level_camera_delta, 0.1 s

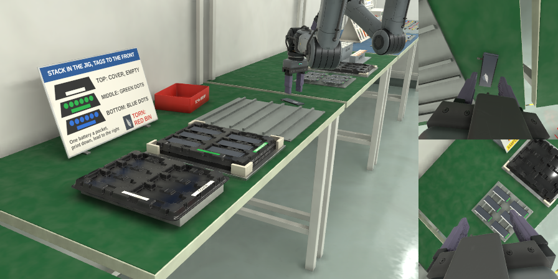R 523 254 2070, -16 88 45, 93 -2 37, 94. L 343 437 1722, 0 100 0, 83 0 56, 50. Base. Camera 481, 0 36 93, 100 -1 0

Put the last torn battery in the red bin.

R500500500 L500518500500500500500 B500500500
